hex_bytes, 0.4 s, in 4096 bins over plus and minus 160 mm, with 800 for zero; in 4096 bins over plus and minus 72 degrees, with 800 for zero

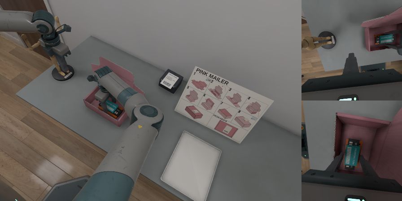R -150 864 509, 0 100 0, 51 0 86, 66. L -373 697 615, 0 100 0, 86 0 -51, 0. Base. Camera 918, 8 84 54, 100 -10 0

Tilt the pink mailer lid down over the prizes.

5C379E52980992C8008278518557867D282A8CAE4E800800800
